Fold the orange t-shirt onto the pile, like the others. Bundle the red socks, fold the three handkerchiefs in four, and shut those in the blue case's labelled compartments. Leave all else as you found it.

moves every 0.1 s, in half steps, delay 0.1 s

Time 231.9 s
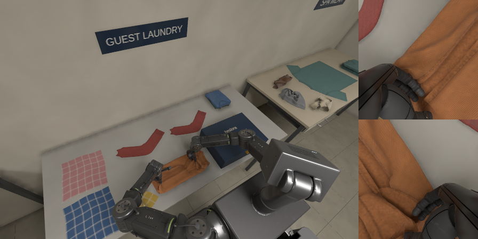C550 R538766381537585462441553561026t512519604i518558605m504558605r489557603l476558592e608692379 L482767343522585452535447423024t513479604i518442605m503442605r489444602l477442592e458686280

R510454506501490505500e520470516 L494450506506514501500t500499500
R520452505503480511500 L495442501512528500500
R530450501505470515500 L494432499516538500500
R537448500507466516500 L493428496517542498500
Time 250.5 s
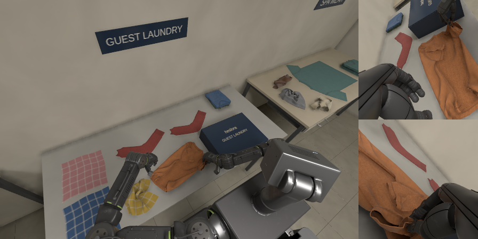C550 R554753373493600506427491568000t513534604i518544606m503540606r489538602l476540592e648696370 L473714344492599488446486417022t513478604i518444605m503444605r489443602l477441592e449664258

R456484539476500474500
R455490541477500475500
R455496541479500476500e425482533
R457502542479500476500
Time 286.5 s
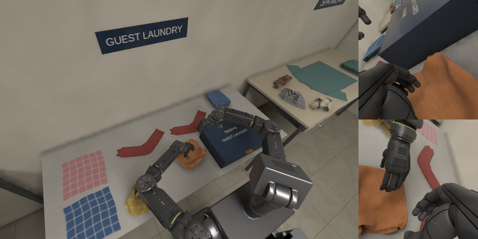C550 R554727415514599500401514497025t513521604i517558605m504558605r490559603l477561591e638680386 L530757389501600498430499429064t512499604i518423605m503423605r489422602l476421590e473701311

L501538498
L499538497
L499538497e511516502
L499538497e511514502
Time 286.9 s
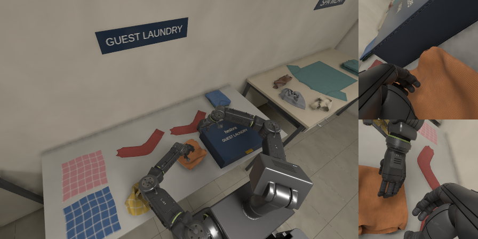C550 R554727415514599500401514497025t513521604i517558605m504558605r490559603l477561591e638680386 L530765389500600500430500429064t512499604i518423605m503423605r489422602l476421590e476706312

L499534497
L499528497
L499518497
L499508497
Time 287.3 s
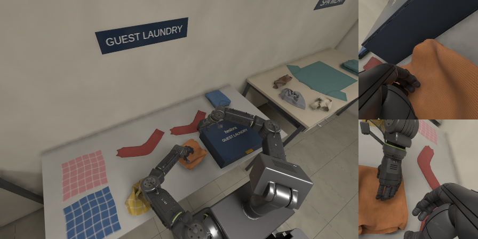C550 R554727415514599500401514497025t513521604i517558605m504558605r490559603l477561591e638680386 L530770389500600500430500429064t512499604i518423605m503423605r489422602l476421590e477707312

hold
hold
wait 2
L499502497
L501506498
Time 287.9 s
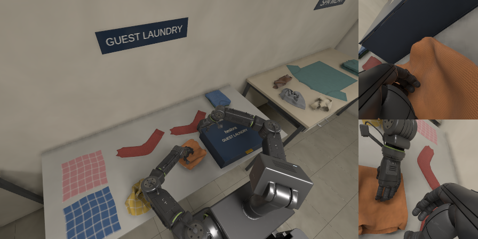C550 R554727415514599500401514497025t513521604i517558605m504558605r490559603l477561591e638680386 L530772390500600500430500429063t512499604i518423605m503423605r489422602l476421590e478708312

L501506498
hold
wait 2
L499500490500496500500
L497500485500492500500
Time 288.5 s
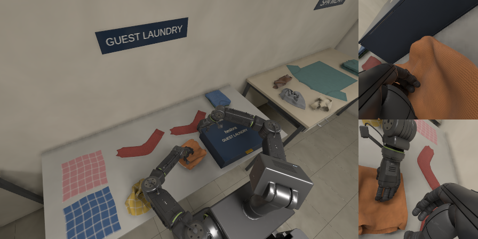C550 R554727415514599500401514497025t513521604i517558605m504558605r490559603l477561591e638680386 L530772390500600500430500429063t512499604i518423605m503423605r489422602l476421590e478709311

L498500476500486500500t501500500i500500501
L496502470500482500500
L497502466500478500500i500501501
L496500467500478500500t501501500
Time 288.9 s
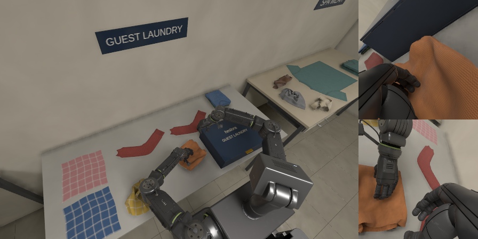C550 R554727415514599500401514497025t513521604i517558605m504558605r490559603l477561591e638680386 L530772387500600500435500424064t512498604i518422606m503422605r489422602l476421590e475709309

L496500470500476500500m501501501e484504479
L498500476500476500500i500501500
L497500477500476500500r500500499
L499500478498476499500m500501500
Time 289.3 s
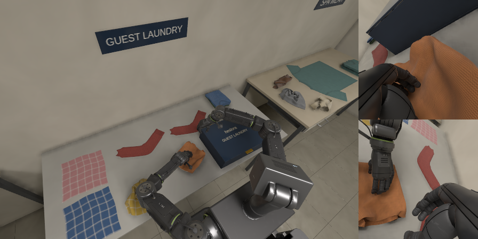C550 R554727415514599500401514497025t513521604i517558605m504558605r490559603l477561591e638680386 L529772382500600500446500416063t513498604i518423606m504422606r489422602l476421590e472709305

L497500477498476499500i500501499
L499500478500476500500
L497500482500478500500r500500501
L498500487500484500500
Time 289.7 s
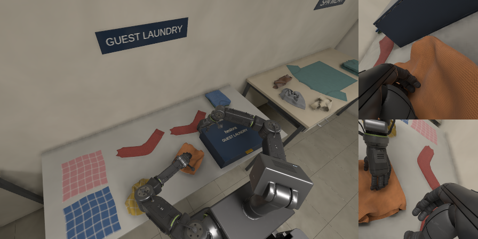C550 R554727415514599500401514497025t513521604i517558605m504558605r490559603l477561591e638680386 L529772378500600500459500409063t513498604i518424605m504423606r489422601l476421590e471712301

L499500490500490500500t500501500
Li500499500
hold
Lm500500499
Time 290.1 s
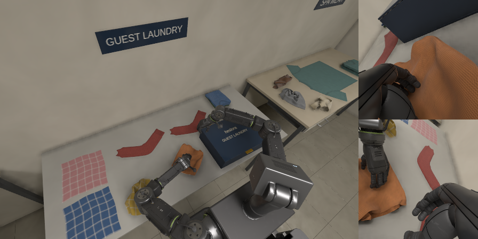C550 R554727415514599500401514497025t513521604i517558605m504558605r490559603l477561591e637680386 L529772377500600500466500406063t513499604i518423605m504423606r490422602l476421590e471714300

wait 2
L499500495500494500500
L499500490500488500500m499501500
L498500483500480500500
L497500477500474500500m499501501
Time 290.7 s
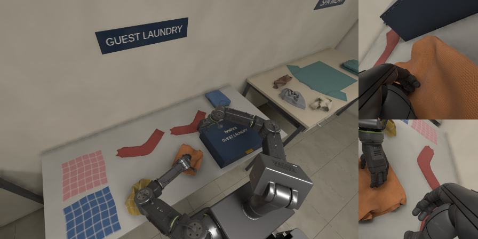C550 R554727415514599500401514497025t513521604i517558605m504558605r490559603l477561591e637680386 L529772376500600500470500405064t513499604i518423605m503423605r490422602l476421590e471715299

L497502473500470500500
L497502473500470500500m500500501
L497500473500468500500
L499500474500468500500
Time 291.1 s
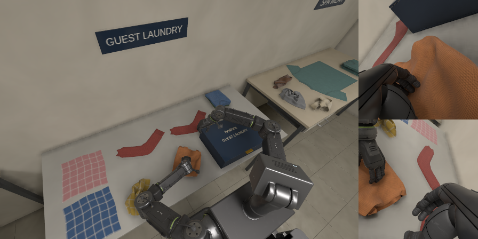C550 R554727415514599500401514497025t513521604i517558605m504558605r490559603l477561591e638680386 L528772372500600500487500401064t513499604i518423605m503423606r490422602l476421590e472718296

L499500474500468500500e505516491
L499502474500468500500m501500500
L499502474500470500500
L499500474500470500500
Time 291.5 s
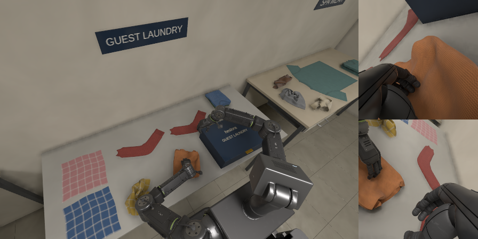C550 R554727415514599500401514497025t513521604i517558605m504558605r490559603l477561591e637680386 L528772368500600501507501400064t513499604i518422605m503423606r490422602l476421590e472722294

L501500475499468502500
L504500477500468500500e515514502
L509500480498468499500m500501499e503478532
L515500481498470499500e487414578
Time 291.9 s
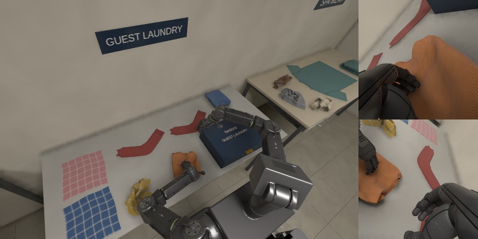C550 R554727415514599500401514497025t513521604i517558605m504558605r490559603l477561591e637680386 L529772364501600501528500404064t513499605i518423605m504422605r490422602l476421590e475724293

L513500482498470499500e488366613
L506502482499470502500m499500500e503352618
L500500484499474502500e519380594
L499498486499478502500r500501499e526416566
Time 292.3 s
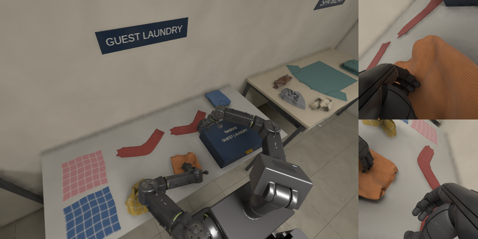C550 R554727415514599500401514497025t513521604i517558605m504558605r490559603l477561591e637680386 L530773361501600501542501409064t512499604i518423605m504423605r490422602l476421590e474707308

Li500500501e518454536
hold
Lt501500500m500500501
hold
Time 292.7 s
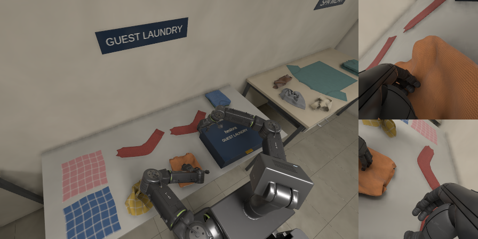C550 R554727415514599500401514497025t513521604i517558605m504558605r490559603l477561591e637680386 L530772360500600501549501413064t512499604i518422606m503423605r490423601l476421590e477696316

L499500497r499500501
Rt500497500i500503500m500503500r500503500l500503500 L499498497i500500499
R500500493500504500500t500491500i500509500m500508500r500508500l500507500 L499488497r500500501e500486504
R497504489501506498500t500486500i500514500m500514500r500512500l500513500 L499474497e499470509
R496506486499512497500t500483500i500516500m500516500r500516500l500513500 L499460497t500501500e498458511
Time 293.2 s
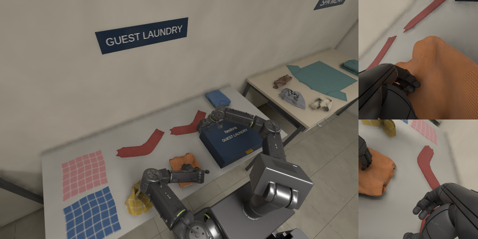C550 R554727415514599500401514498034t512516605i517563605m503563605r490563603l477565591e638680386 L530771360500600501549501413063t513498605i518423605m503423606r489422602l476421590e477696317

R496508484500514496500m500512500l500509499 L498452496e498448511
R494510478500518496500 L489448496498502499500t499500500e491438504
R493514473499520495500l500503499 L480446495497504498500e479434492
R490516466496524495500 L465450493491510495500
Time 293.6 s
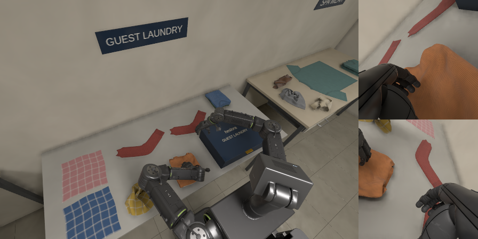C550 R553729412516599499402517507062t512502605i517576605m503577605r490577603l477574592e638680386 L529763360500600500549500413064t513499605i518423605m503423606r489423602l476421590e476687318

R488518461492530493500 L451452493489516491500
R487520455491532492500 L440456493485520489500
R485522450491534492500 L431458492486524488500
R485522450491534492500 L429460491485524489500e446448425
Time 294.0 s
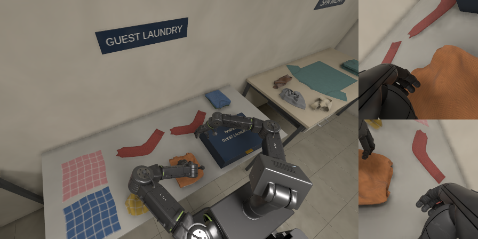C550 R551733405520598491405521523063t512501604i517577605m503577605r490577603l477579590e637680386 L521755359505600493540492409064t512499605i518423605m503423606r489423602l476421590e468677311

R487522451491534492500 L427462490484524488500e456448428
R488522454491534492500 L431464492484522488500e467450437
R488522456490534494500 L435464492486522488500
R491520460491528495500 L441468494490518490500
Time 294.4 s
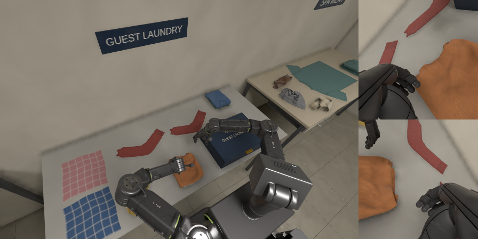C550 R548737397521596481413527541063t512501604i517577605m503577605r490577603l477579590e634681387 L509749357510598482525480405064t512499605i518423605m503423606r489423602l476421590e460668298

R492516465493522496500 L453472494491514492500
R495508476 L470482496
R497504489498506499500 L486492496497504498500
L497498498
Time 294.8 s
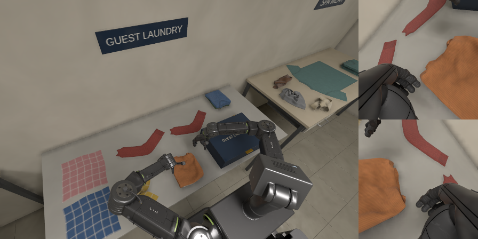C550 R547740391520595475419531551063t512501604i517577605m503577605r490577603l477579590e632682387 L501744356513596477516474405064t512499605i518423605m503423606r489423602l476421590e456663290

hold
R501498498
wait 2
L502500497
R503498499
hold
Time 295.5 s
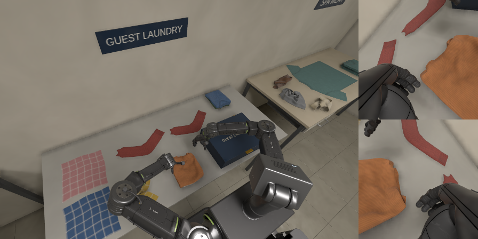C550 R547740391520595474420531551063t512501604i517577605m503577605r490577603l477579590e632682387 L501745356513596476516474405064t512499605i518423605m503423606r489423602l476421590e456664290

hold
hold
R494510499502504501500t500501500i500499500r500499500l500499501 L502508508502500501500i500502501r500501500l500501500
R484522500504510505500t500506500i500497500m500499500 L501518522504498500500t500494501i500504501m500501500
R472540500505518507500t500501500i500499500 L503532539507496500500t500498500i500501500
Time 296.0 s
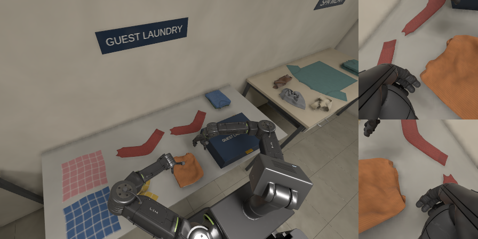C550 R547740392520595475420531551063t512501604i517577605m503577605r490577603l477579590e632682387 L501745357513596476516474405064t512499605i518423605m503423606r489423602l477421590e456664291

R465552501507524511500 L503540550510494499500t500493500i500504500m500502499
R462562499506528513500t500498500e469530501 L504548558511494497500t501486499i500507500m500504499
R461564500508530514500e466536499 L504548560511494497500t500502500i500499500m501500500l501502501
R459564499508530514500 L504548560513494498500m500499500
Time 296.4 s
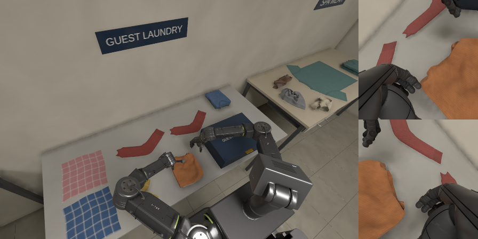C550 R540750392510596476427524564061t512503605i517575605m503576605r490576603l477578591e627688388 L501753366515597482519479404049t513489605i518429606m503426605r490423602l477422590e459671299

R462562499509528512500 L504548558513494498500
R466552499507524511500 L501542549512494500500l500499500e521536535
R473540498507518508500 L501532538
R485524498503512506500 L501516522504496500500
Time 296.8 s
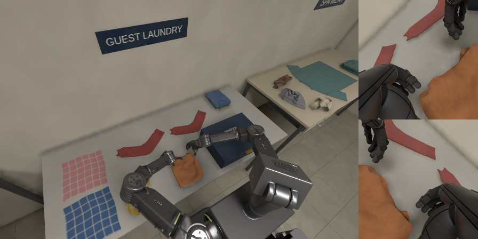C550 R534759393501598479436517575061t512503605i517575605m503576605r490576603l477578591e622694387 L502760376517598487522484404060t512497605i518425605m503424605r490423602l477424591e462676304

R495510497502506504500 L502506508
hold
L501498498503500499500
L501498498
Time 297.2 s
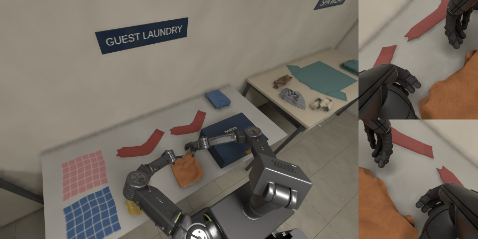C550 R531762393497598480439514578061t512503605i517575605m503576605r490576603l477578591e621697386 L502762379517598489523485404060t512497605i518424605m503424605r490423602l477422591e464678306

hold
L501500498
R501504498 L501504498
R501510498 L501510498
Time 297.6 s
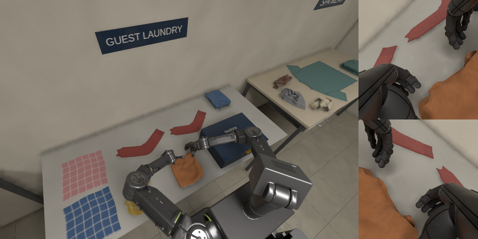C550 R531763393497598480439514578061t512503605i517575605m503576605r490576603l477578591e621697386 L502763379517598490523486404060t512497605i518424605m503424605r490423602l477422591e464678305

R501520498 L502520497
R501526498 L501526498
R501528498 L501530498
R501530498 L501530498
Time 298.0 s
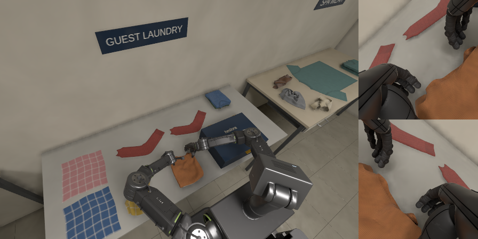C550 R531766393497598480439514578061t512503605i517575605m503576605r490576603l477578591e620698386 L502766379517598490523486404060t512497605i518424605m503424605r490423602l477422591e464680306

R501530498 L502530497
R501528498 L499528497
R501524498 L499524497
R501518498e492504498 L501518498
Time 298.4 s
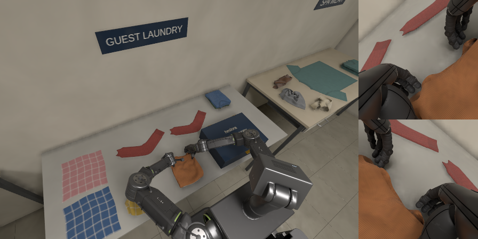C550 R531772393497598480439514578061t512503605i517575605m503576605r490576603l477578591e619701385 L502772379517598490523486404060t512497605i518424605m503424605r490423602l477422591e465684306

R501510498 L501512498
hold
hold
Lm500499501
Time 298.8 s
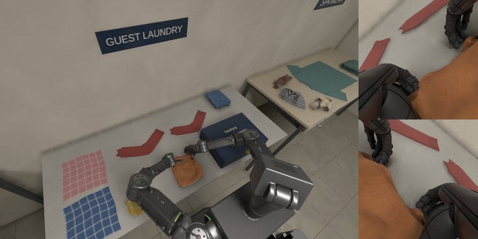C550 R531773393497598481439513578061t512502604i517575605m504576605r490576603l477578591e619702385 L502773379517598491523487404060t512497605i518424605m503424604r490423602l477422591e465686307

Rt500501500 Lt501501499
hold
Rt500505500i500495500m500495501r500496500l500492501 L502502497497500501500t500497500i500505500m500505501r500504500l500505501
R502504497498500496500 L503502495496500500500t500494500
R503504495494500494500t500505500i500495500l500493501 L503502495494500499500i500505500r500504500
R504504493492500493500t500505500i500495500m500495500r500496500l500495500 L502504492492500498500t500495500i500505500m500505500r500505500l500505500
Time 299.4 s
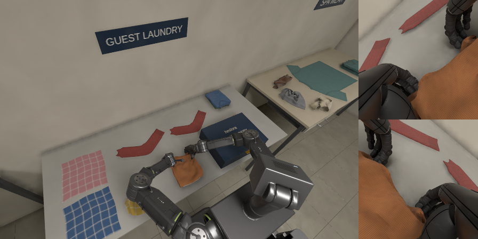C550 R531773393497598481439514578055t513505604i517571605m504574605r490573603l477570592e619702385 L502773379517598490523486404054t513494604i518429605m504427605r490427602l477427592e465686307

R505506491t500505500i500495500m500495500r500496500l500495500 L502504492492500498500t500495500i500505500m500505500r500505500l500505500
R505506491493500496500t500505500i500495500m500495500r500496500 L503504490492500498500t500495500i500505500r500505500
R507504492493500496500t500505500i500495500m500496501r500495500l500495500 L502502492492500498500t500495500i500505500m500504501r500505500l500504500
R506504494491500495500t500505500i500495500m500496501r500495500l500495500 L502502492490500497500t500496500i500505500m500504501r500505500l500505500
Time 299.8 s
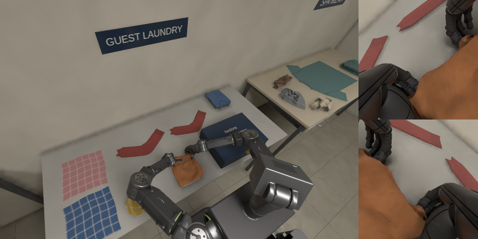C550 R532773392500597478440518578045t513510604i517566605m504569605r490570602l477565592e618701385 L502773378518597486523482404044t513489604i518434605m504432604r490432602l477432592e466685308

R506504494492500493500i500495500m500496501r500495500l500495500 L502502492492500498500t500496500i500505500m500504501r500505500
R504504493492500493500t500504500i500495500m499496501r500495500l500495500 L502504492492500498500t500496500i500505500m500504501r500505500l500504500e507494511
R505504491494500494500t500504500i500495500m499496501r500495500l500495500 L502504492492500498500t500496500i500505500m500504501r500505500l500505500
R505504491493500496500t500505500i500495500m500496501r500495500l500495500 L502502492492500498500t500496500i500505500m500504501r500505500
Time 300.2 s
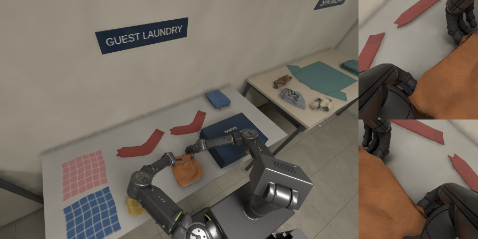C550 R532773391503596474440523577034t513514605i517559605m503562605r490562602l477558592e617701385 L502773377519596481523477405033t513485604i518440605m504439605r490439602l477438592e467683309

R506504494493500496500t500505500i500495500m500496501r500495500l500495500 L502502492492500498500t500496500i500506500m500504501r500505500l500505500
R506504494493502496500t500505500i500495500m500496501r500495500l500495500 L502502492492500498500t500496500i500506500m500504501r500505500l500505500
R506502494494502494500t500505500i500495500m500496501r500495500l500495500 L502502492492500498500t500495500i500506500m500504500r500505500l500505500
R504502493494500494500t500505500i500495500m500496501r500495500l500495500 L502502492492500498500t500495500i500506500m500504500r500505500l500505500
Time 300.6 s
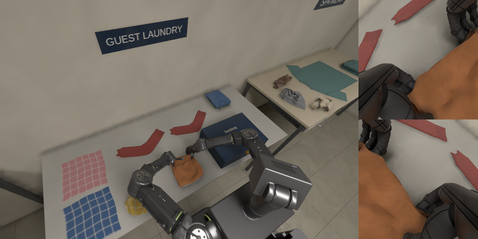C550 R533773390505595470441527576023t513519605i517554605m503555605r490556602l477552592e617701385 L503773376520595477522473406022t513481605i518447606m504445605r490445602l477444592e467683310

R504502493494500494500t500506500i500494500m500496501r500495500l500495500 L502500492492500498500t500495500i500506500m500504501r500505500l500505500
R504502493493500496500t500506500i500494500m500496500r500495500l500495500 L502500492494500499500t499495500i500507500m500504501r500505500l500505500
R504502493493500496500t500507499i500494499m500495500r500495500l500495500 L502500492494500499500t499495500i500507500m499504501r500505500l500505500
R506500494494500494500t500507499i500493499m500495500r500495500l500494500 L501500494494500499500t499494500i500508499m499505500r500505500l500505500
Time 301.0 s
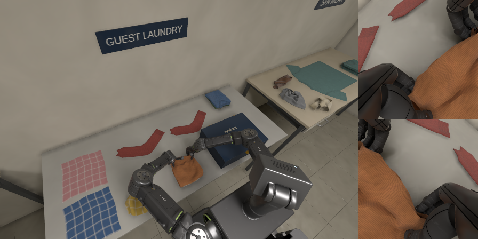C550 R534773390508594467442531575015t513523605i517549606m504551605r490551602l476547592e616700385 L503774375521594473522469408014t513477605i518452606m504450605r490450602l477450592e468683310

Rt500507499i500493499m500495500r500495500l501494500 L501500494494500499500t500494500i500509498m500505500r500505500l500505500
R502500497m500495500r500495500l501495500 Lt500493500m500506500r500506500l500505500
Rt500507500i500493499m500494500r500495500 Lt500491499m500506499r500506500l500506500
Rt500502499i500493498r500495500 Lt500496499i499503499m500506499r500506500l500505500
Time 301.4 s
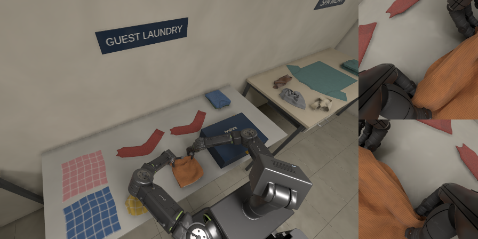C550 R534773389510593465443534575008t513525605i517545606m503546606r490545602l477541592e616700385 L503774374522593470522466409007t513475606i518457606m503455606r490457603l477455592e468683310

Rm500494499r500495500 Lm500507499
Rt500512497i500495498m500497498r500495500 Lt502477492i498511495m501505497
Rt503531489i498487495m500493496 Lt504460481i497520490m501508494
Rt506544476i497479489m501490493 Lt508450467i497527483m502511491
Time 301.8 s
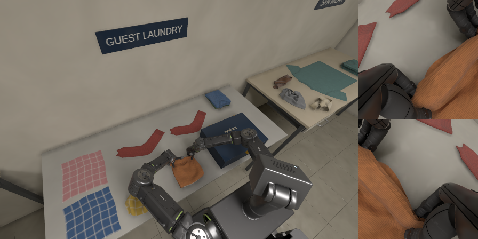C550 R534774389510593465443534575005t513525605i518542605m503542606r490540603l477540592e616700385 L503774374522593470522466409004t513474605i517458605m503458606r490461603l477460592e468683310

Rt507547469i496475485m501487492 Li497527484
Rt506547468i493476486m502486492 Lt507454468m502513492
Ri495474484
hold
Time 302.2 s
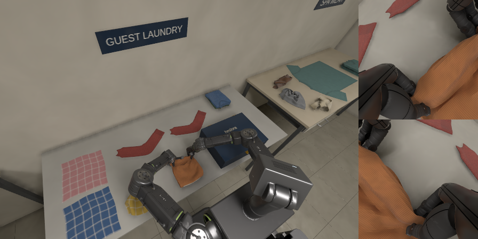C550 R534773389510593465443534575001t513529605i518543606m504543606r490538603l477540592e616700385 L503774374522593470522466409001t514471605i518457606m504457605r490461603l477460592e468683310

L501500498m501514492
R501498498 L501498498
R502494497502500501500 L502492497502500501500
R504486498502500504500 L503484495504500500500i496529483
R504476493504500505500 L504476493506500501500
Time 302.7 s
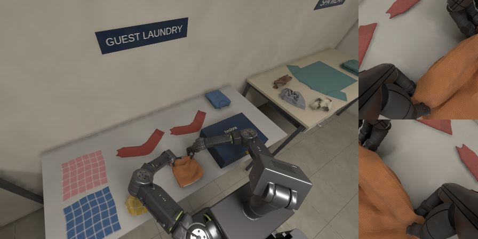C550 R534773389509593466442533575001t513530605i518543606m503543606r490538603l477540592e616700386 L503773374521593471522467408001t514470605i518457606m503457605r490461603l477460592e467682310

R505468491506500506500e511482504 L505468491508500502500
R505464491507500504500 L505466491510500503500
R505464491507500504500 L505464491510500503500
R505464491508500507500 L503466490509500501500
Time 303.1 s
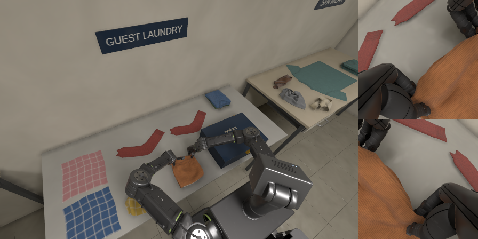C550 R535768388507595469442529576001t513530605i518543606m503543606r490538603l477540592e618697386 L504768373520595476522471407001t514470605i518457606m503457605r490462603l477460592e466679308

R505466491508500507500 L503464490509500501500e491478488
R505466491506500506500 L503464490508500502500
R505466491507500504500 L505466491508500502500
R504472493505500503500m501485491 L505474491506500501500
